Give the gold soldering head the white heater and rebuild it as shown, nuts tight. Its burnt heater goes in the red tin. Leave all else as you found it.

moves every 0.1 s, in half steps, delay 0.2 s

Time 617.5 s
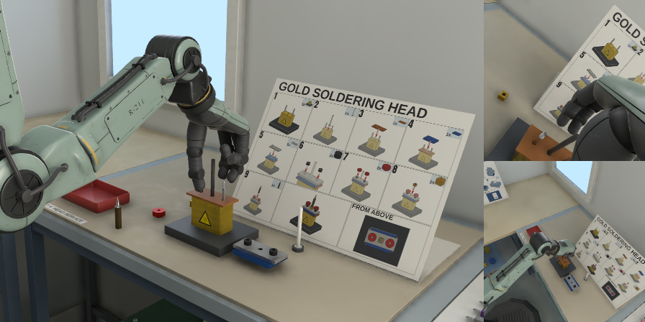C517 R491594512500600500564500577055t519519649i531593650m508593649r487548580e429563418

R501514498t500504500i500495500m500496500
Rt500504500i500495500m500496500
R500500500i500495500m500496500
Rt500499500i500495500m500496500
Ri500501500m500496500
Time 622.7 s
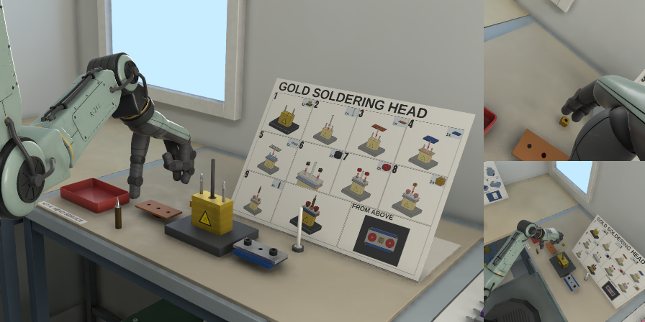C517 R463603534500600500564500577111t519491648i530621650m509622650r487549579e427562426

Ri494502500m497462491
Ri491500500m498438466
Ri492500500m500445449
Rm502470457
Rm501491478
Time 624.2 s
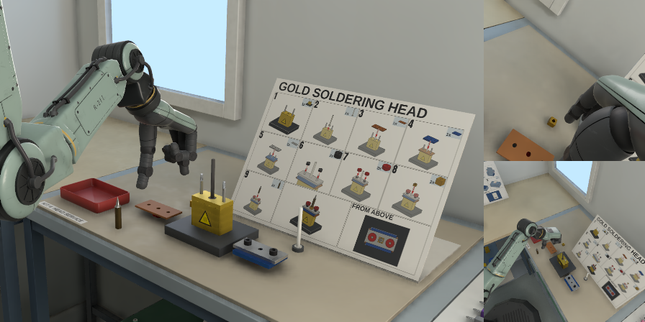C517 R469594529501600501564499577061t520501651i519609651m508552590r487549579e428562423

R561434454501502498500t500507500i500491500
R561436454501500498500t500509500i500490500
R555444458501500498500t500511500i500490500
R542458468501500498500t500511500i500489500
R529474477t500511500i500489500
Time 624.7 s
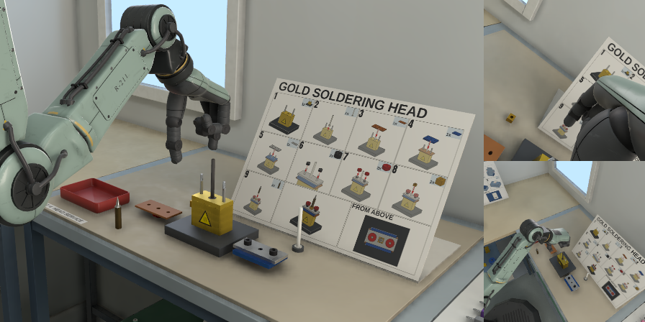C517 R486576516502600504564496577046t520510649i519597650m508552590r487549579e431562423

R515496489t500510500i501489500
R505512498t500510500i501489500
Rt500510500i501489500
R500502500t500510500i500495500
Rt500510500i500496500
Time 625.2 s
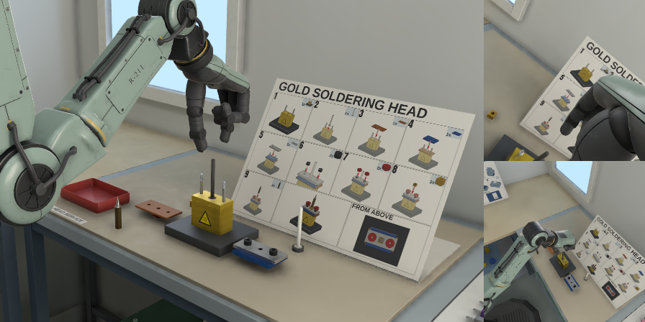C517 R491573512503600504564495577021t519526649i521580650m508552590r487549579e432562423

Rt500502499i500496499m500501499
Rt500499500i500499500m500501500
Rt500501500i500499500
Rt500503500i500498500
R500504500t501511497i502490497m500500497r500500497
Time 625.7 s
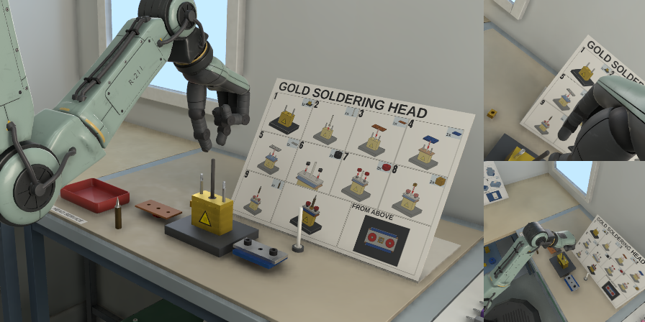C517 R491573512503600504564495576011t519534648i521574650m508553589r487549579e432562423

R498518499t500502500i500501500m500499500r500500501
R497534501t500502500i500499500r500500501
R497548501t500504499i500497499m500500498r500500498
R500554500t500500501i500501501m500501501r500500501
R500544500t500501501i500500501r500500501
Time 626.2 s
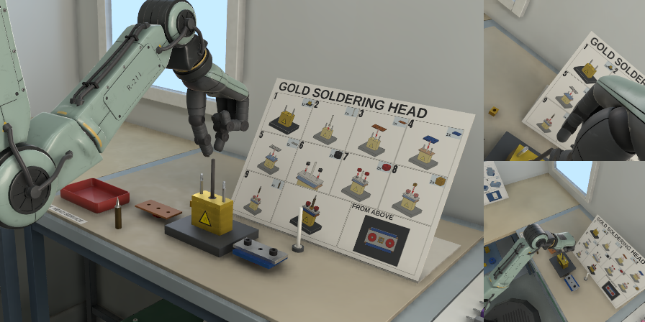C517 R491579512503600504564495576003t520540648i522571649m508552589r487549580e430563420

R500528500t500501502m500500502
R499514497t500504500i500497500
Rt500505500i500497501
R500500500t499506500i500497501
Rt500503500i500499500
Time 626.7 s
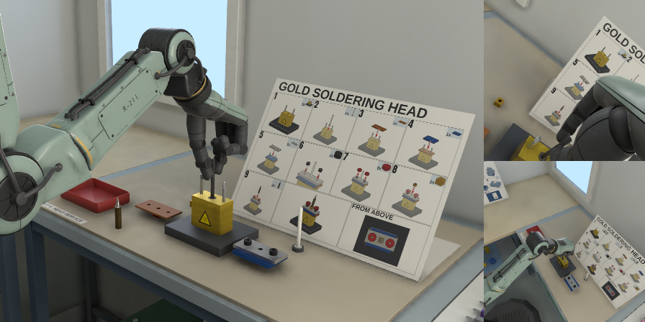C517 R491587512503600504564495576000t520543649i522569650m508553590r487549580e428563417

Rt501503499i501495498m500500499r500500499
Rt501506497i501491496m500500496r500500496
R500496500
R500476500t500508498i501492498m500500496r500500496
R497454501m500500496r500500497
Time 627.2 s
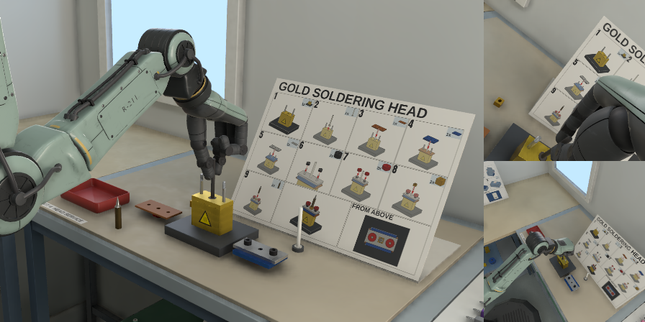C517 R491587512503600504564495576000t520545649i522567650m508553587r487549577e428563418

R488432508501500498500t501508498m500500496r500500497
R474422515499500497500m500500496r500500497
R456426527497500497500m500500496r500501497
R436440538495500496500
R422460545493500495500m500500497r500501497
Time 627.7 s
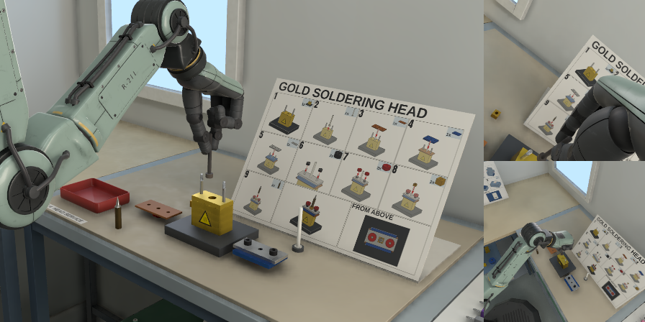C517 R487572514505600504564494576000t519546649i522567651m508553581r487549572e431562425

R414476551493500495500
R411494552495500496500m500501497r500501498
R411508552495500496500
R414518551495500496500r500502499
R414528549495500496500
